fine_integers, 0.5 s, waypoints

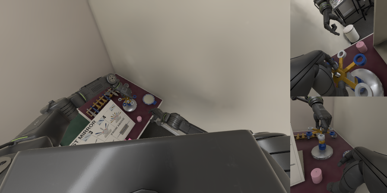R 322 -60 122, -6 56 -82, 99 10 0, 28, tips 13 11 105, 12 67 106, 6 36 63, -9 34 56, -18 33 50. L 473 97 129, -2 0 -100, 35 94 -1, 16, tips 13 -19 91, 14 -58 92, 6 -38 52, -8 -36 47, -18 -35 43. Base. Head -5 61. Camera 118 -6 782, 48 -4 -88, -9 -100 0
32198,-5960,12224,-17718,-19584,-5482,2793,1279,1127,10485,1213,6711,10554,557,3650,6260,-860,3352,5579,-1769,3278,5036,47288,9664,12921,-5514,-30730,69,1596,1317,-1944,9070,1402,-5774,9228,553,-3826,5231,-829,-3596,4709,-1831,-3473,4306,0,0,0,-863,10636

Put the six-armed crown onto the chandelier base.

32216,-5959,12220,-17780,-19632,-5574,2788,1320,1204,10484,1215,6729,10556,559,3652,6227,-874,3412,5501,-1779,3281,5000,47516,9821,15254,-5514,-30734,71,2424,1294,-1248,9081,1293,-6520,9242,553,-3726,5431,-829,-3496,4809,-1804,-3475,4311,-43,27,2,-877,10545
